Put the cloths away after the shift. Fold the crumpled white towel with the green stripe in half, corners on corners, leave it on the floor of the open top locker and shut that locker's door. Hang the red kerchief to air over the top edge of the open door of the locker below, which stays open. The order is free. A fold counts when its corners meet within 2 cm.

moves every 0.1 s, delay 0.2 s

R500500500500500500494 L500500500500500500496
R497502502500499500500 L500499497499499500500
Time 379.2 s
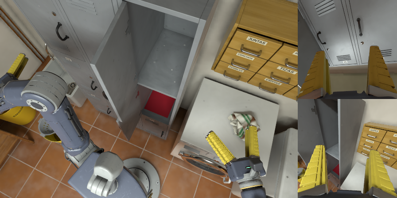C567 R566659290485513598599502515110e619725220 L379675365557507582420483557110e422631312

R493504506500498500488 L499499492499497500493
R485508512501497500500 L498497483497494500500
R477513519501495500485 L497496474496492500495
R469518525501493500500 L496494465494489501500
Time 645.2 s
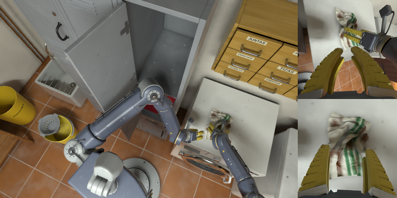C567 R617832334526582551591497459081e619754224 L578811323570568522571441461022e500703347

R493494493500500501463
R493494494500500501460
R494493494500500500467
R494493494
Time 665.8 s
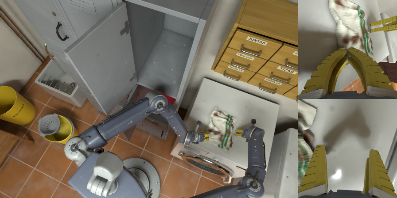C567 R669837323525596516590483460110e616751242 L599839327574564521566438458000e507738348

R503490499
hold
hold
hold
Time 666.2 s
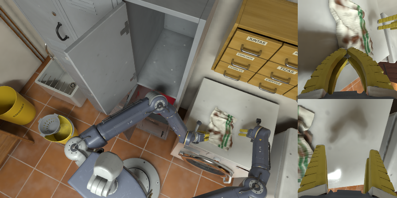C567 R672831322525596516590483460110e617748241 L599839327574564521566438458000e507738348

hold
R496501495
R490502488
R483503478
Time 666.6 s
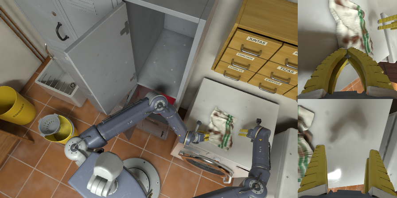C567 R671831322525596515590483460110e617748240 L599839327574564521566438458000e507738348

R477504472
R475505469
R476507470
R482509478
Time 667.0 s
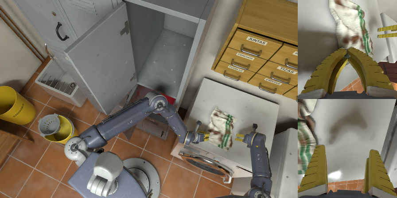C567 R662833311526595516590482460110e620746225 L599839327574564521566438458000e507738348

R489511486
R495513494
R499513498
R501510501
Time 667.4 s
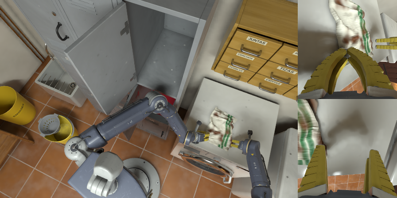C567 R656836304525595516590483460110e620746219 L598839327574564521566438458000e507738348

R501507501
hold
hold
hold
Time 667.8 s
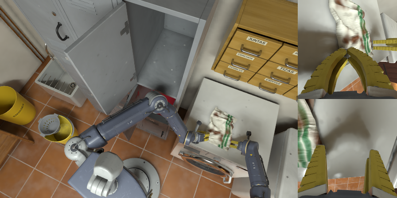C567 R657840304525596515590483460110e620749219 L599839327574564521566438458000e507738348

hold
R500501500
R500502500
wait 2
R500502500
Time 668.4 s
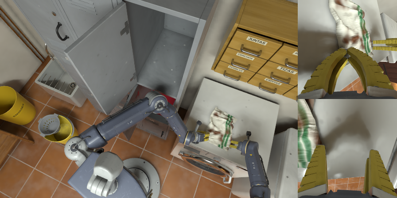C567 R656840304525596516590483460110e620749219 L599839327574564521566438458000e507738348

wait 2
R499502499
R498502497
R496502495
R495502494
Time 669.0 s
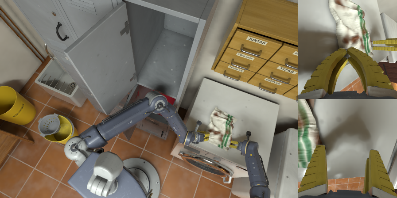C567 R656840304525596516590483460110e620749219 L598839327574564521566438458000e507738348

R494502494
R494502494
R494502494
R494502493
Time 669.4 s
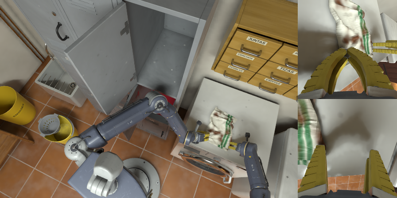C567 R653840301525596516590483460110e620749216 L598839327574564521566438458000e507738348

R495502494
R497502496
hold
hold
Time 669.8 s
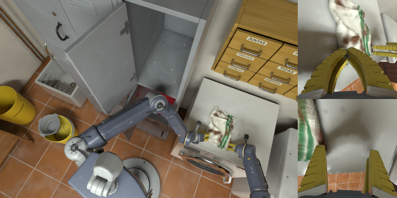C567 R651840299525596516590484460110e620748213 L599839327574564521566438458000e507738348

hold
R502502501
R504502503
R506502505
R507502506
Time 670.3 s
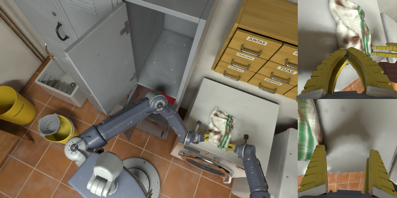C567 R652840299524596516590484460110e620748214 L598839327574564521566438458000e507738348

R507502506
R506501504
R504497502
R502492500
